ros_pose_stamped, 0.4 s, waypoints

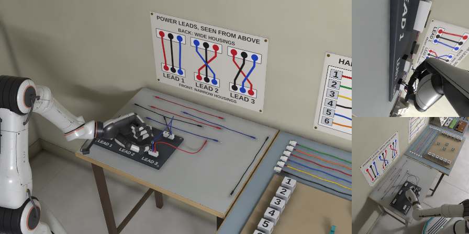R 599 78 836, 35 -86 -36, 93 38 1, 0, tips 24 57 155, 27 75 158, 9 63 89, -15 61 79, -31 59 72. Base. Camera -66 -1007 2030, 45 62 -64, 78 -62 -6
pose: {position: {x: 0.5991, y: 0.0785, z: 0.8364}, orientation: {x: 0.461, y: 0.684, z: -0.313, w: 0.471}}
gripper: {position: 0.0000}
thumb: {thumb_x: 0.0235, thumb_y: 0.0566, thumb_z: 0.1553}
index: {index_x: 0.0269, index_y: 0.0751, index_z: 0.1575}
middle: {middle_x: 0.0095, middle_y: 0.0635, middle_z: 0.0893}
ring: {ring_x: -0.0147, ring_y: 0.0610, ring_z: 0.0794}
little: {little_x: -0.0313, little_y: 0.0591, little_z: 0.0724}
base: {forward: 0.0000, left: 0.0000, turn_left: 0.000}

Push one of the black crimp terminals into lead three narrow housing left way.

pose: {position: {x: 0.5986, y: 0.0776, z: 0.8316}, orientation: {x: 0.465, y: 0.679, z: -0.303, w: 0.480}}
thumb: {thumb_x: 0.0287, thumb_y: 0.0815, thumb_z: 0.1402}
index: {index_x: 0.0308, index_y: 0.0532, index_z: 0.1432}
middle: {middle_x: 0.0094, middle_y: 0.0632, middle_z: 0.0892}
ring: {ring_x: -0.0142, ring_y: 0.0615, ring_z: 0.0785}
little: {little_x: -0.0303, little_y: 0.0587, little_z: 0.0723}
